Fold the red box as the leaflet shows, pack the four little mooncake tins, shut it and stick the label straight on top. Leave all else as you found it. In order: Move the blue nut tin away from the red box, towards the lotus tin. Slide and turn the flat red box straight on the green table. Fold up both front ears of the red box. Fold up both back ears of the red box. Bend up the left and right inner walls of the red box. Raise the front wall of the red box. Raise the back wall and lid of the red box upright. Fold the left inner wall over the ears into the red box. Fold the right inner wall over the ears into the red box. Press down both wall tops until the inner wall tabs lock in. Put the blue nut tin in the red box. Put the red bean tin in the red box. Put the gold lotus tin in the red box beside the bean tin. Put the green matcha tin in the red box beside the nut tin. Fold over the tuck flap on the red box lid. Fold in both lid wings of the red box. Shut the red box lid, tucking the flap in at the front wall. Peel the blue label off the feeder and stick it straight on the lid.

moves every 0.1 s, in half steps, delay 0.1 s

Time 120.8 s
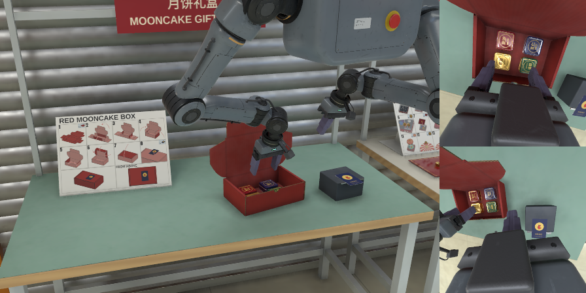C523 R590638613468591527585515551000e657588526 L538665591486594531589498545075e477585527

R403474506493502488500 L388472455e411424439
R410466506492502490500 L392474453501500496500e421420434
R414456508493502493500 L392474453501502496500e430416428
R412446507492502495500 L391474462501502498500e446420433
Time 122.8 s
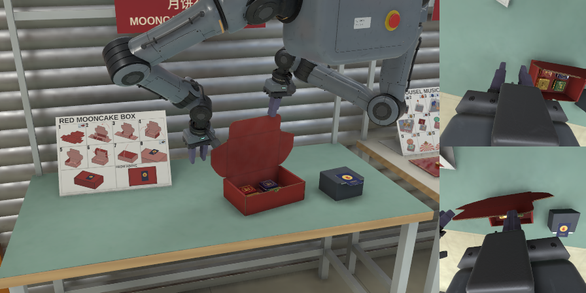C523 R549624618481597515587510548000e631601564 L483652586491593535589492545023e448552505

R519574464 L504500505499500497500
R513572477 L504500505499500497500
R504562491 L503498509
R500560500 L502498508499500497500
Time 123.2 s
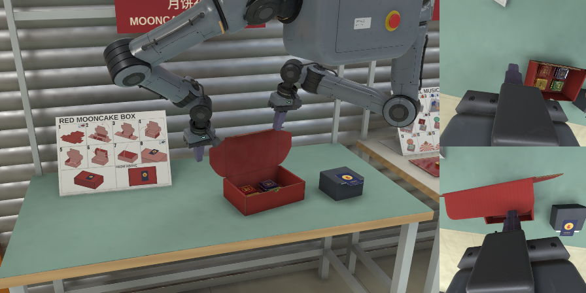C523 R553635611481597514587510548000e641601563 L484652587492593535589491545000e448553506

R498548506 L503500507
R501506503 L503500509499500497500
R503466495 L504500508
R503452495 L504500508499498497500
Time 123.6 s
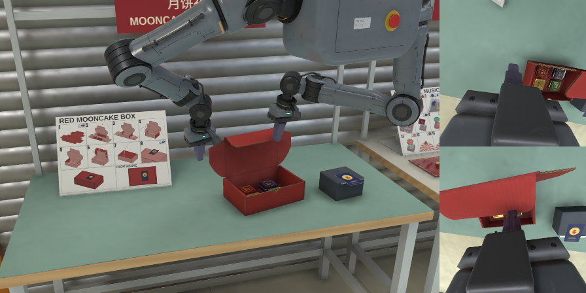C523 R553643611481597513587510548000e643601564 L484652589494594535589489545000e448554507

R500450500 L504500508
R499446502 L502498508499500497500
R506450506502502501500 L502498508
R541474515514502504500 L504500508501500498500
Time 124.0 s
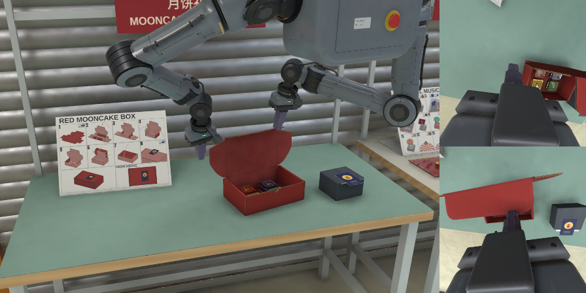C523 R553632611482597514587510548000e640601562 L485652591495594534588488546000e449554509

R578502527527502506500 L507500507501500496500
R592522534527502506500 L510502507
R581532541523502505500 L503500509
R559552546516502505500 L499500509501498498500
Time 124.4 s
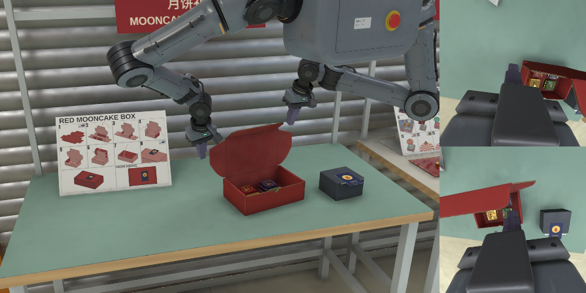C523 R567630616479593529588506547000e662596570 L486652593498594534588486545000e449555510

R545568556508500503500e553466540 L502500508499498497500
R534572558499500502500 L503500507499500497500
R523564560493502503500 L503498507499500497500
R503544557487502506500e428542446 L502500504
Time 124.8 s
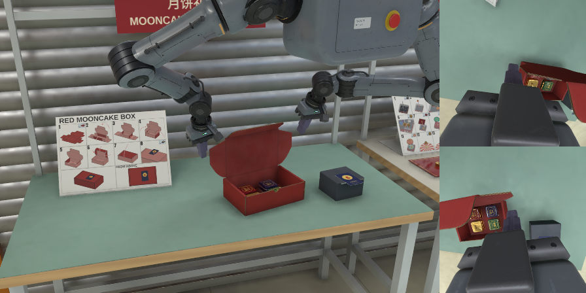C523 R578644628476591535588505547000e675590578 L487652595499594534587484546000e449555511

R488526559480502506500e377554448 L503500507
R482518553475502505500e353546465 L500500507501500498500
R487512527482502505500e401522490
hold
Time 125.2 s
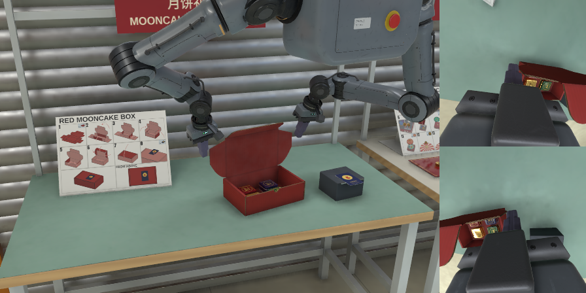C523 R576651640473594523589515544000e652599567 L487652596500594534587483546000e450556512

L506502499
hold
hold
hold
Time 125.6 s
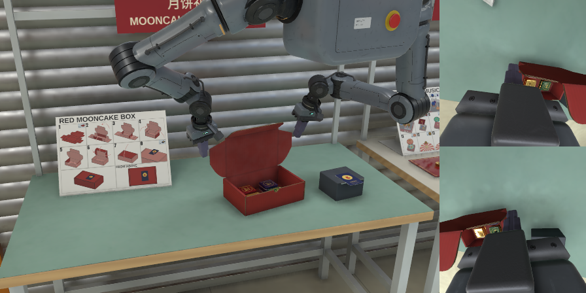C523 R576652641472594520589517543000e648600567 L487652596500594534587483546000e450556512

R492500495 L512500500
R485502486500498500500 L523502501
R491500477 L526502493500498500500
R502500468 L525500480e499500497
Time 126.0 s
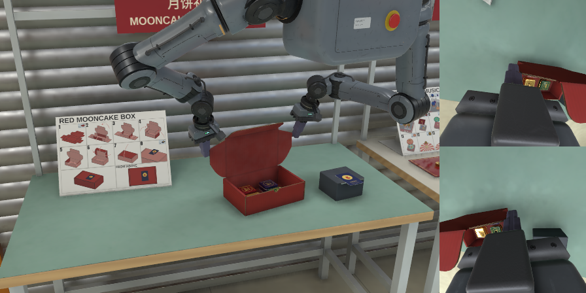C523 R574652640472594520588517544000e648600567 L490652596500594534587483546000e450557513

R508502462 L526500472
R508502459 L529502471
R501504455 L538502472499502497500
R491504451498498503500 L546502478501502496500
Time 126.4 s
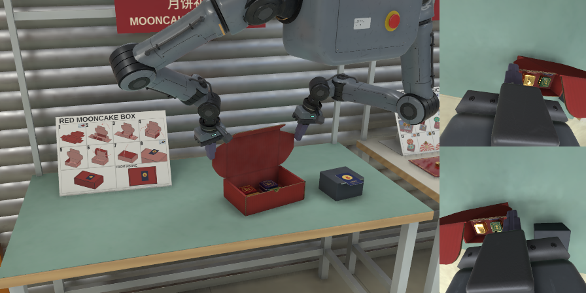C523 R576652633472594520589517543000e654599563 L495652591499594534587484547000e450557511

R479506448496496507500 L555504489503502492500
R467508448496496507500 L562506497503504492500
R460508455497498505500 L559508505503504495500
R465506470498498503500 L547504512
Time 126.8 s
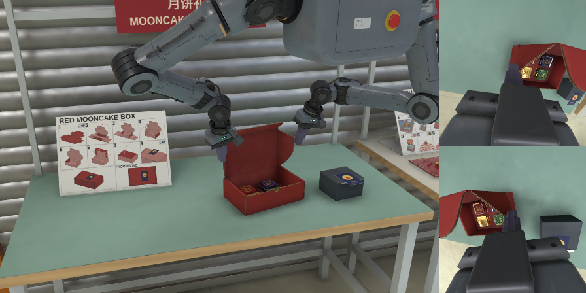C523 R573653622470593518587520544000e659597560 L505653587503594535587480546000e452560510

R498502499 L503500502e499498504
R532496528501500498500 L459496490499500502500e485474486
R540490545503502495500 L434490490497498505500
R532486557504502493500 L433486507497498505500
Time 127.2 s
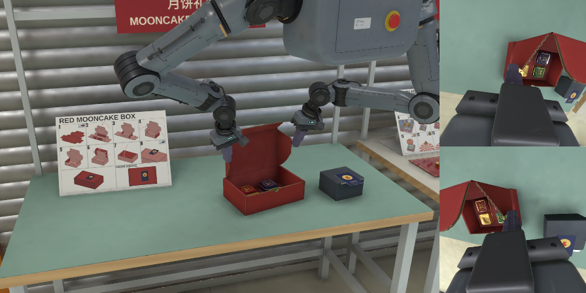C523 R572653621469593518587520545000e659597560 L506653587503593536587480545000e452560510

R497480567502502497500 L448482542
R463480564 L469480568
R465486542499500502500 L485486552
hold
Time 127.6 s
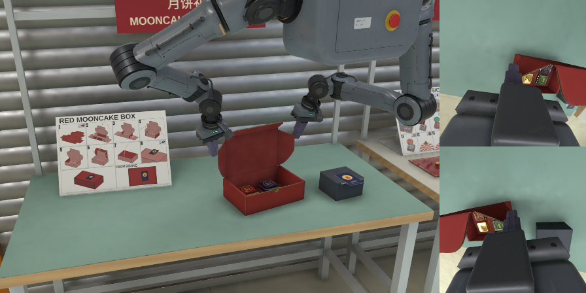C523 R572649634471594520588518544000e648600563 L495649594501594534587482546000e450557513

L503502495
hold
hold
hold
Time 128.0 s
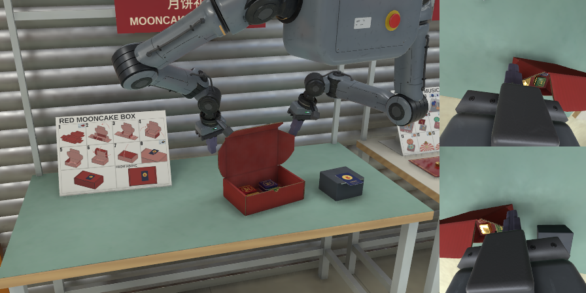C523 R571648636471594520588518544000e645600564 L495648597501594534587482546000e451557515

R473500487498498503500 L526502512503500495500
R448500478496496507500 L548502525504500493500e511516527
R450500477e496502514 L550500523503502495500
R464500479 L541498517
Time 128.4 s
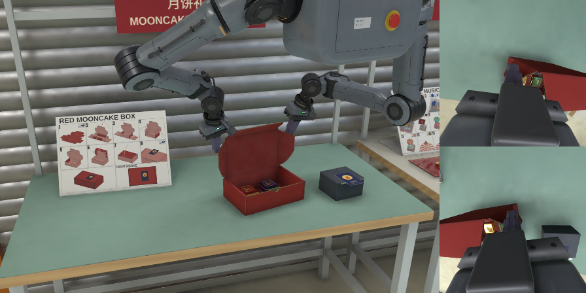C523 R565649633468593517587521545000e642601564 L500649599503593536586479546000e452559518

R476502482 L529500510
R485504483 L521502504
R498506477 L518506488
R511510464499498502500 L521510471
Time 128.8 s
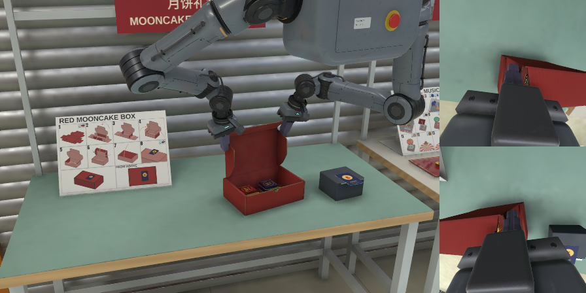C523 R560648630468593518587521545000e644600567 L506649602504593536587478545000e454562521

R517516452 L529516457499500497500
R519522446 L532520454
R522530445 L535526451
R523536443 L536534449
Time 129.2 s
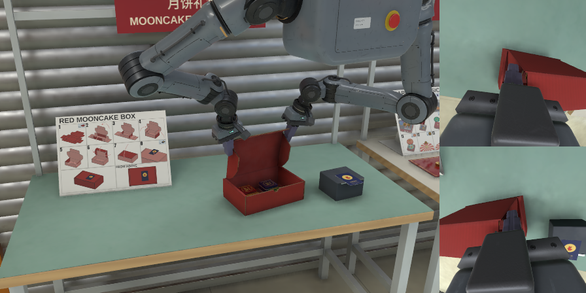C523 R564651622468593518587521545000e654599564 L510651594504593537586479546000e454563516

R522544445 L535544451e508512481
R519548450 L530548458
R514552457 L526552464
R513558463 L523556469
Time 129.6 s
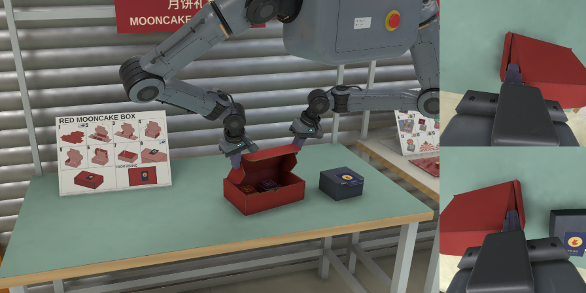C523 R570659612468593518587521545000e668594566 L516659583504593536586479546000e455565511

R510556471 L520556477
R510552481 L512548482
R527530499500500500500e517492507 L484526477500500500500
R546508518501500498500 L458506473499500502500
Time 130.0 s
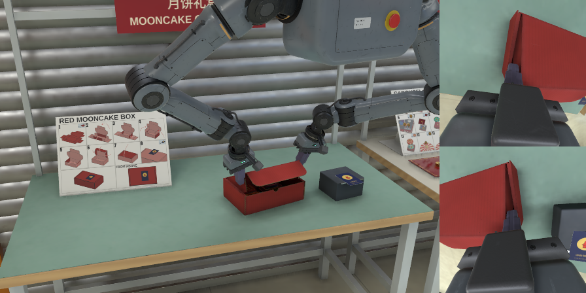C523 R573671606468593517587521545000e672592568 L519671577504593536586478546000e459570509

R534498518 L464498481
R510498507 L487498494
R502500501
hold
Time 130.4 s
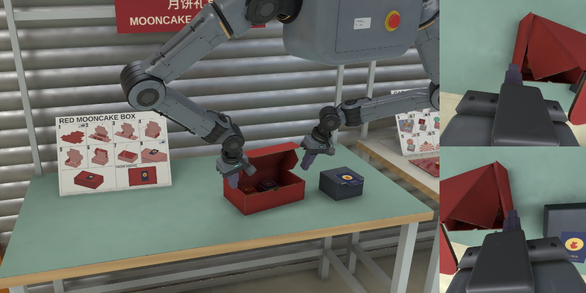C523 R579671609468593518587521545000e676590569 L513671574504593536586479546000e456567505

R501500506500498500500 L498494499499504502540
R505502537497480505500 L487456494496528509540e477466506
R507504569495462508500 L475414491492556519540e461438508
R502506585493454510500 L481392497487574523540e461438522
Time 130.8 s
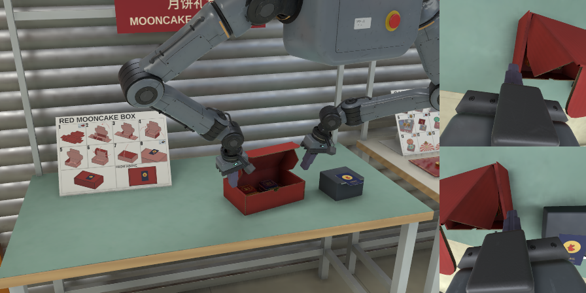C523 R580672611466593515583522551000e675590570 L512667573504594534591482538000e454564506

R492508581492454512500 L498388499482584524540e472454553
R472514575493458510500 L513396506482588524540e489470589
R448520569495462508500 L526408519482586524540e507482624
R433524561496466509500 L552440534484580521527e532484667
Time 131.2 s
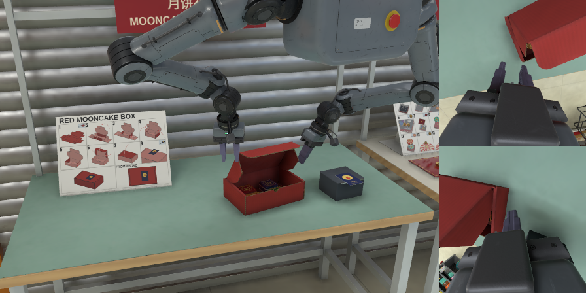C523 R577674629457590498560531574000e667591588 L512644573505597522598500479039e448553516

R431524558496468509500 L583474552487574516500e559470697
R431522531497476505500 L601492561487570513500e586450705
R423516500501486503500 L601498564487568513500e610434690
R421518467499492502500 L599510558486554507500e616460641
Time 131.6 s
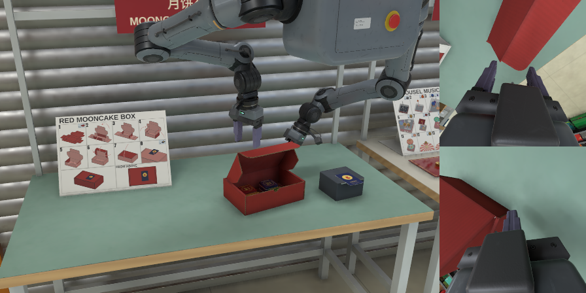C523 R562679641453587484539537585000e646591605 L528635583501599510570506429066e460546555

R423516454500498500500 L596522554484536502500e605496591
R448510466 L566518534489518498500e569508548
R481504485 L528506511e524506514
hold
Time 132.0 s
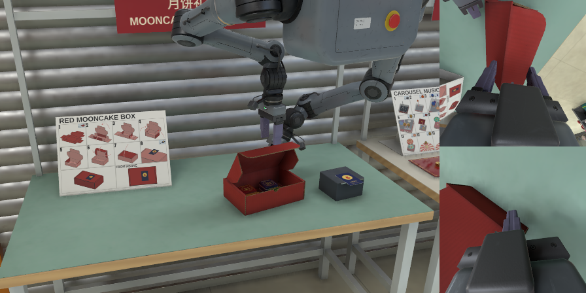C523 R546682633453586483536537586000e634592604 L547639594500600500545500411066e481542578

hold
hold
hold
R505500492 L499518502
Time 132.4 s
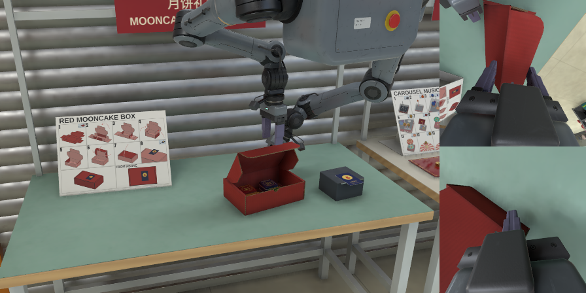C523 R546682633453586483536537586000e634592604 L547639594500600500545500411066e481542578

R508500484 L500538500
R510500485 L508560484
R505500492 L514572471
L512562479503500502500
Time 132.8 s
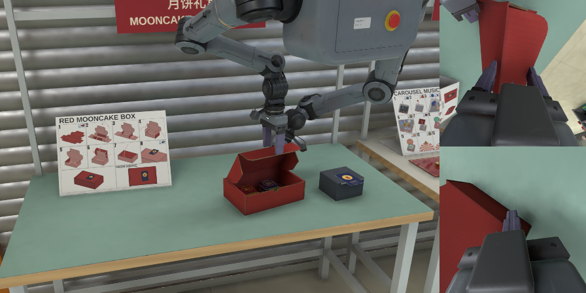C523 R547682630453587483536536586000e637593602 L548649592500600500545500411066e483547577

L502548494508500505500
L497544505518500509500e519520500
L495546508527500513500
L493544514532500516500
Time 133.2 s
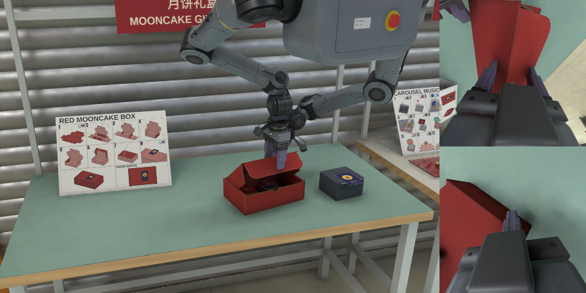C523 R547682630453586483536537586000e637593602 L549660591495599510545511411067e487554575

L492542516532500516500
L495534511531500515500
L497530505527500513500
L501528498521500509500
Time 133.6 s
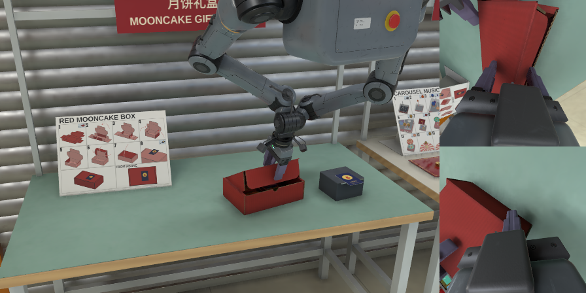C523 R547682630453586483536536586000e637593602 L548668593484593532542536417067e493561575

L503528495513500506500
L502524494494500498500e495516485
L499518497476500489497
L498512499468500484508
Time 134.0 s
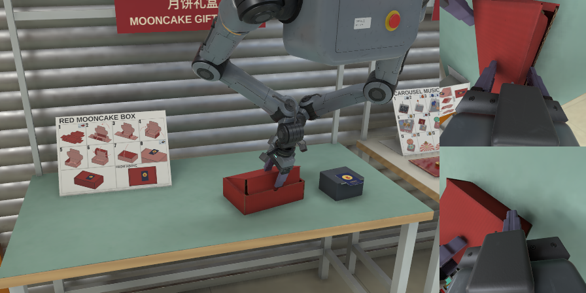C523 R547682630453586483536536586000e637593602 L549673592482592534542539418067e496566572

L500512500464500481500
L502512497464500481500
L504512493466500482500
L505512492466500482500
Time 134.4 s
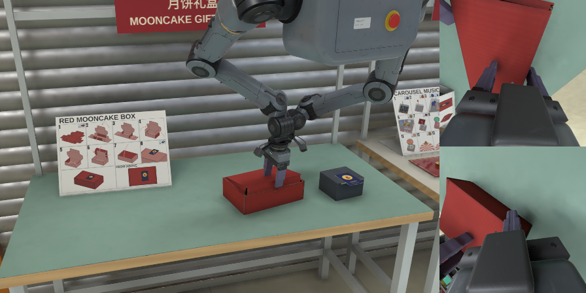C523 R547682630453586483536536586000e637593602 L549676592494599511545512411066e492563572

L505510492468500484500
L503510492476500486500
L503508495481500490500
L503506495487498494500
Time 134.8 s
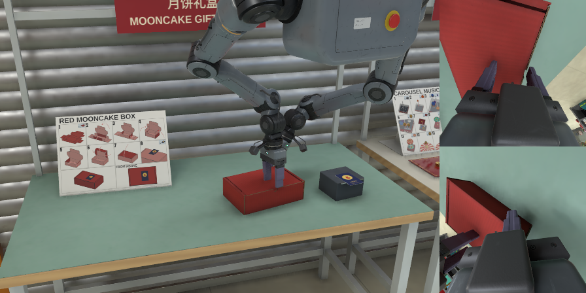C523 R547682630453586483536537586000e637593602 L549678591505600492545490411066e492564572

hold
L503506492497500498500
hold
R505494503500500500540 L502498494498500499500
R527470525503498499500 L494464494503498502500e475476505
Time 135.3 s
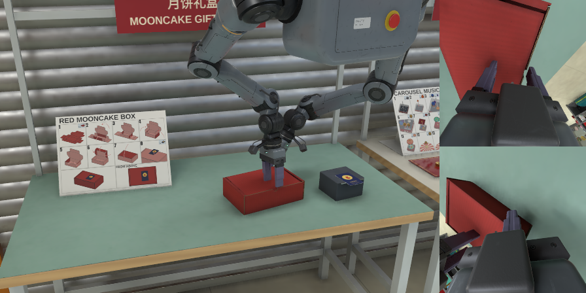C523 R547682630453586483536537586000e637593602 L549678591506599489545488412066e492564572

R552448544508496496500 L482428495511492505500e450458503
R580442538518490490500 L450430503514478504500e424458481
R598450512528484487500 L416452500512464500500e409466457
R604458487532482485500 L400466496510458499500e403468441
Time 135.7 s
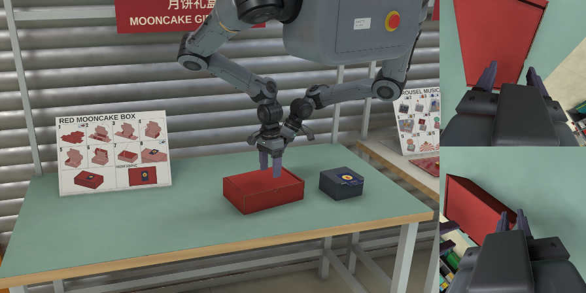C523 R558672638456589488534529590028e648591604 L544666591503600497552496415066e482557571

R600460475532482485500 L396468498510458499500e408466432
R595466457532478485500 L395470500509458497500e415466425
R587474437529474485500 L402472500509460497500e429468427
R582478422529474485500 L439484498506474499500
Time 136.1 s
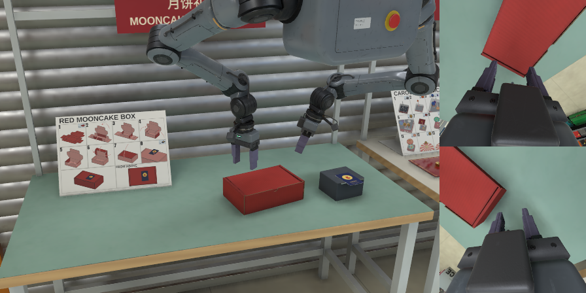C523 R580663632468594505522502598040e672585599 L521659591504600506577501436066e462550556

R579478423529476485500
R572480430526478486500
R558484440524480489500e563448470 L502500501
R551486445523482491500e551452474
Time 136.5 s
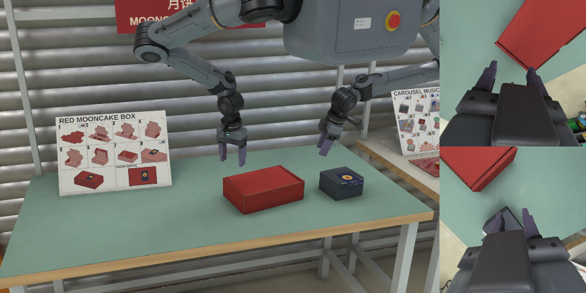C523 R598658616476595520502480598040e692573592 L513657590504600509584502445066e457548550

R550486449520484492500e537458488
R547484457518484490500e527474482
R545484458518484490500e520492455
R549488451523484491500e515504431
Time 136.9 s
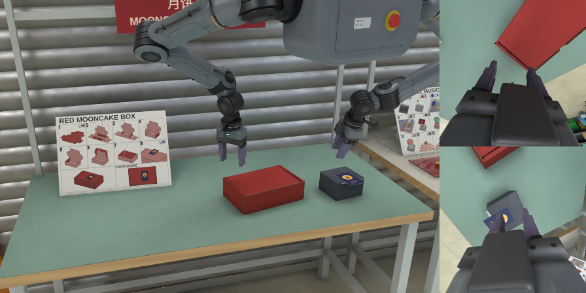C523 R609655604479593531487466593040e701564588 L513657591503600509584502445066e457547550

R556490444527484492500e512506424
R557502446533484493500
R549528455542488499500
R532554462549492506500
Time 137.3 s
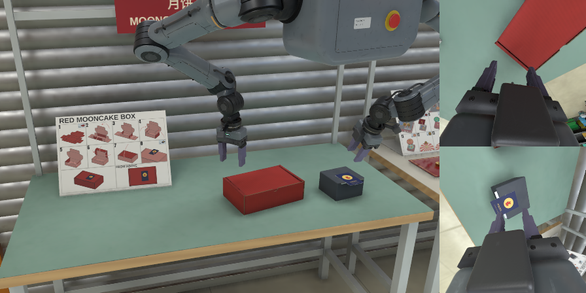C523 R620653592479587545473451583040e704564573 L513657590503600509584502445066e457547550

R517572470551498514500e458552408
R507576478546500518500e444552396
R504548483527500510500e459530428
hold
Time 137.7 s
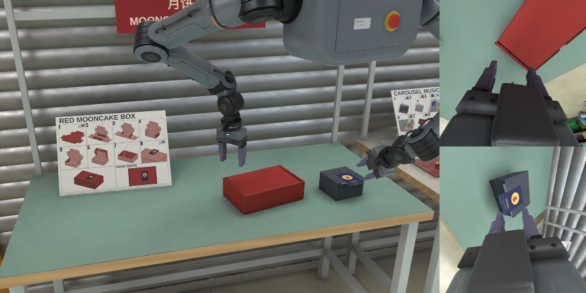C523 R625667586471563572477423559040e696573554 L513657590503600509584502445066e457548550

R502500504503500499500
R499500504
hold
hold
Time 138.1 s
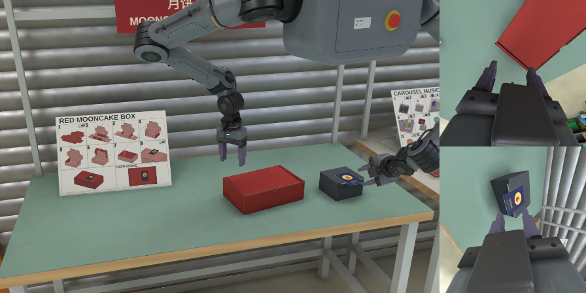C523 R626669585470560574477420555040e694574550 L513657590503600509584502445066e457547550

hold
R502500501
hold
hold
R499500502
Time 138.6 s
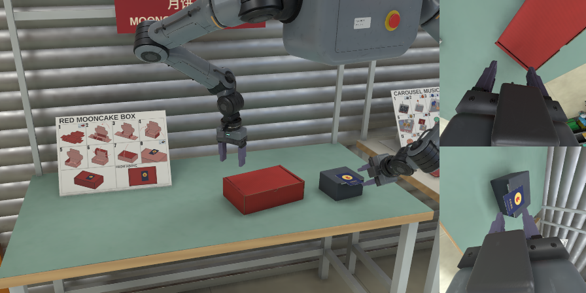C523 R626669585470560574477420555040e694574550 L513657590503600509584502445066e457547550

hold
hold
R487524523503498502500
R475546546505498503500
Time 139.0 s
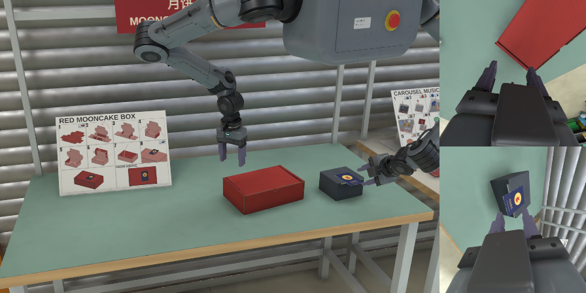C523 R625670585470560574477420555040e694574550 L513657590503600509584502445066e457547550

R475542548503498502500
R486528532
R497514515
hold
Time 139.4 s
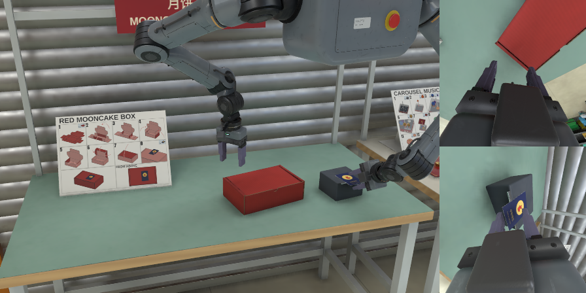C523 R621678594468557576478418553040e688580553 L513657590503600509584502445066e457547550

hold
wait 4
R499500497
hold
hold
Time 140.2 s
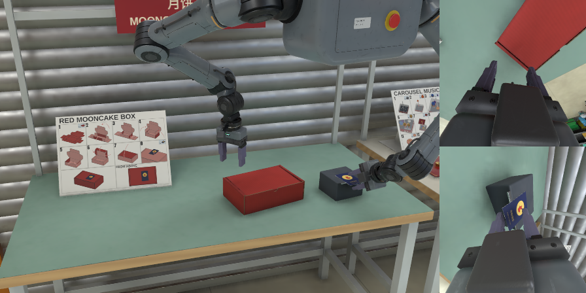C523 R621678594468558575478418553040e688580553 L513657590503600509584502445066e457547550

hold
R500500500500500500460 L500500500500500500460
L500500500500500500460
L500500500500500500460
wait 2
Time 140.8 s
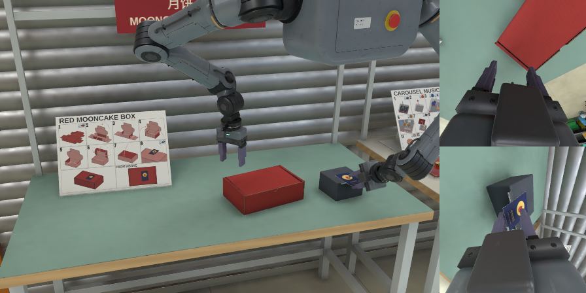C523 R621678594468558575478418553025e688581553 L513657590503600509584502445065e457547550

L500500500500500500460
R502508497498500499500 L500500500500500500464
hold
hold
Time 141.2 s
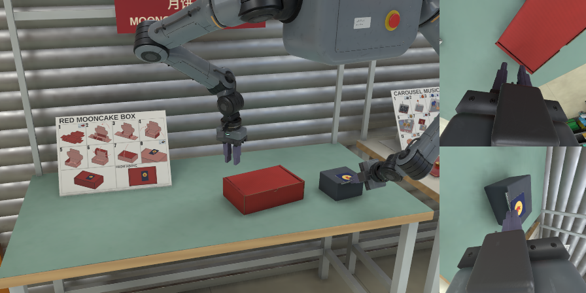C523 R621677595468556576478417552000e688580553 L513657591503600509584502445019e457547550

hold
R502506497
R502494497 L507502504499496502500
R499474497 L513504509497492501500
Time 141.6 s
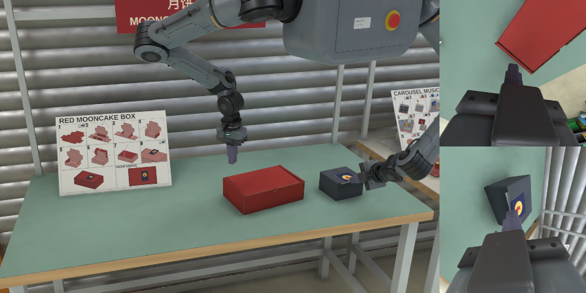C523 R621677595468556576478417552000e688581553 L513657591503600509584502445000e457548550

R497434498 L518506512497492501500
R485408497 L515506510497492501500
R451428501 L516506513497492501500
R412464502502498501500 L514506512499492502500
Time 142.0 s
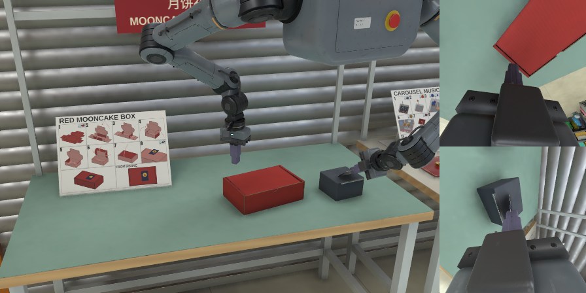C523 R619664594468557575478418553000e694575554 L516658593502600507587502450000e460550554

R385488504 L512504510499492502500
R378498504502496501500e424558481 L514504512497492501500
R376502502e414558484 L516506513497492501500
R376504502502496501500 L516506513497492501500
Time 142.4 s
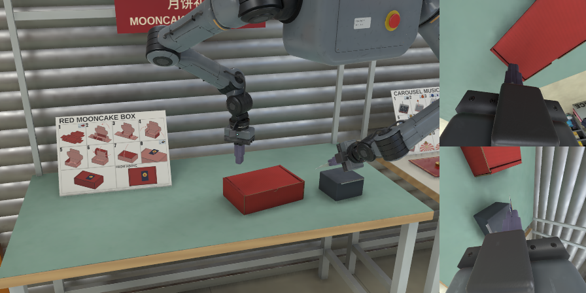C523 R597660595467557575477418552000e683584550 L520659595501600506590502456000e464552557

R375504501502496501500 L514506512497492501500
R376504502 L516506513499492502500
R376502502502498501500 L516506513499492502500
R379504502502496501500 L517506511497492501500
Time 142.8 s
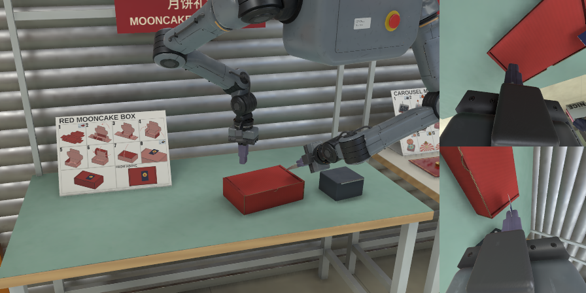C523 R569661595465556576477417550000e661594546 L523661598500600504592501462000e468554561

R391516505503496502500 L517506511497492501500
R412526507507498504500 L515504510497492501500
R450520503505498503500 L510502507
hold
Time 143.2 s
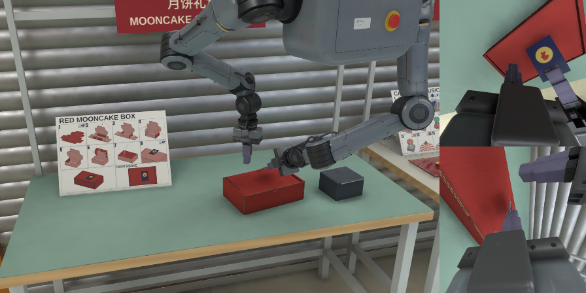C523 R545664596463552577477415547000e639599545 L527662601499600502595501467000e473556564

hold
R501500498
R499504497 L502502501
R502522494503500502500 L519514510
